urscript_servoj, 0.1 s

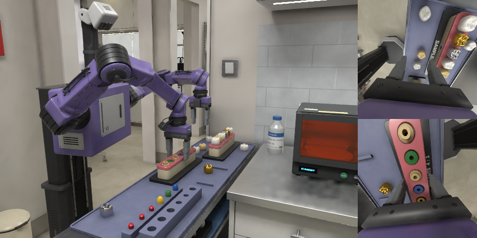R joints 130 13 56 109 -35 -72 15, 404 -5 69, 0 0 -100, -98 19 0, 62. L joints 131 70 61 119 -37 -113 -18, 428 289 138, 0 0 -100, 98 -18 0, 55. Torso joints 748. Base. Camera 716 -1052 445, -28 94 -21, 96 28 -1
servoj([2.2703, 0.2283, 0.9857, 1.8990, -0.6150, -1.2524, 0.2614]) # right
rq_move(88) # right
servoj([2.2777, 1.2172, 1.0731, 2.0689, -0.6390, -1.9717, -0.3063]) # left
rq_move(106) # left
set_torso([0.748])
set_base([0.000, 0.000, 0.0000])

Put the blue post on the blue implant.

servoj([2.2961, 0.2385, 1.0008, 1.8945, -0.5757, -1.2857, 0.2578]) # right
servoj([2.2781, 1.2179, 1.0731, 2.0697, -0.6390, -1.9720, -0.3059]) # left
set_base([0.000, 0.000, 0.0001])
